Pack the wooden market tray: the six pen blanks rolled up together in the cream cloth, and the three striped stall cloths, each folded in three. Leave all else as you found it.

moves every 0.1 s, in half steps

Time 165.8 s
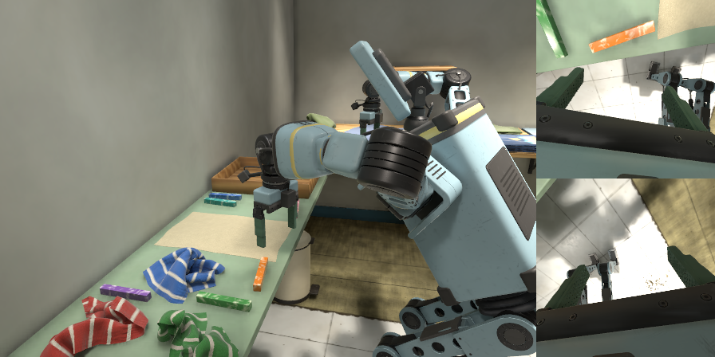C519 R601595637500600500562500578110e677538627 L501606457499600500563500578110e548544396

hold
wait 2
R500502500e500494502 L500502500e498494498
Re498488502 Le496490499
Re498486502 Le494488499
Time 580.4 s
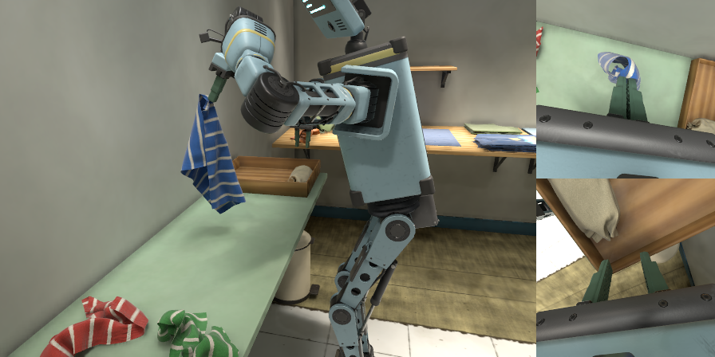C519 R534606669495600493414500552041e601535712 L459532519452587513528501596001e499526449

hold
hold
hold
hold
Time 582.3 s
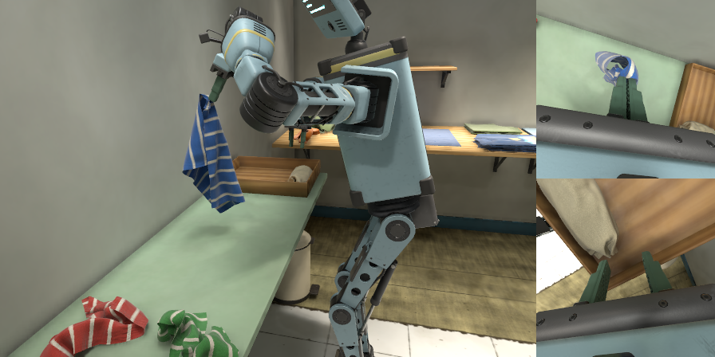C519 R526605662492599489417500556046e592534713 L459532521452587515520495598001e498526449

R434486449491512506500e419478495 L501500516512482498500
R431486447491512506500 L501500516512482498500
R431486447489512506500 L499498516512484498500
R433484447490512508500 L499496516514484497500
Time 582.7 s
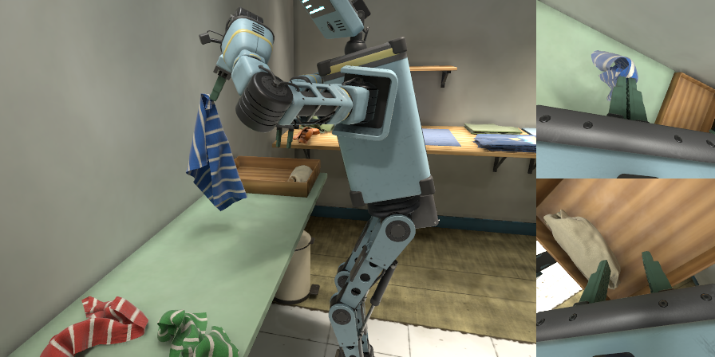C519 R510601650486598483423500564046e575531711 L459531525452586517507485599001e496526452

R443486443488510511500 L501500516514484497500
R451488435486510513500 L501500516514482497500
R459490425485512515500 L501498516514482497500
R466490419481512518500e457504482 L501500516511484496500
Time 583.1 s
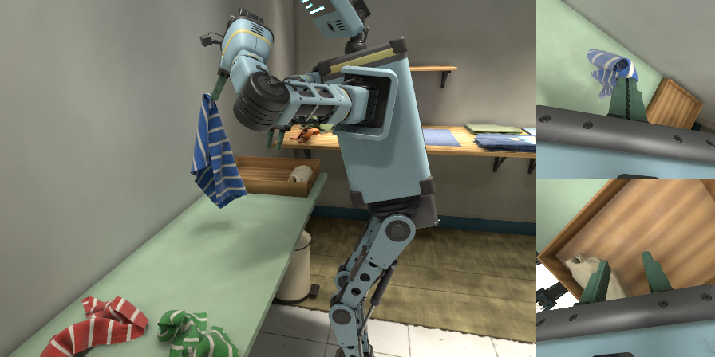C519 R499599635474593475429499570046e562531707 L459531528452586519493475597001e495526454

R470490416480510521500 L499500516511484496500
R470490418482510520500 L499498516514482497500
R470490418482512520500 L499500516514482497500
R470488416482512520500 L501498516512484498500
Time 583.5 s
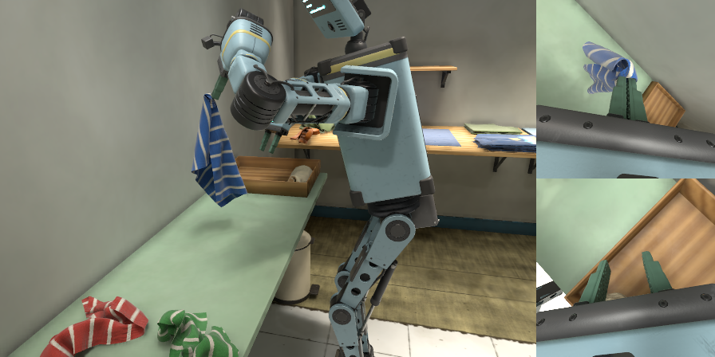C519 R492597617458584466435499576046e552534703 L459531532452585521480466592001e493526456

R470488418482512520500e451532472 L501498516512484498500
R472490418480510521500e452538467 L499498516514482497500
R477490419480510523500 L499500515514482497500
R483488418482510522500 L499500515512484498500
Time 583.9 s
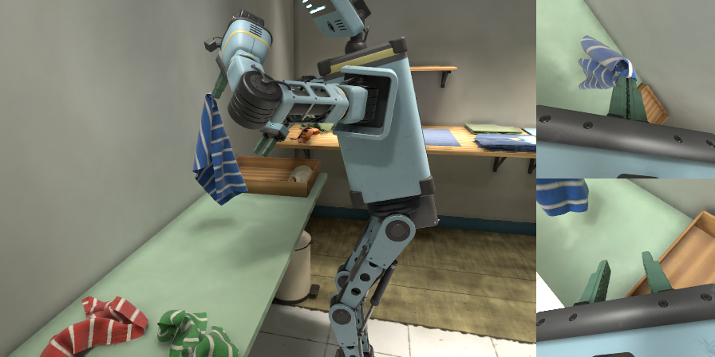C519 R487595598443571459442500581046e541543695 L459531536451584522467458585001e491526458

R491488418483510524500 L501500516512484498500
R497490417483510526500e462570445 L501500516514484497500
R501490416483508526500e464572436 L501498516514482497500
R503490416483508526500e469574431 L499498516512482498500
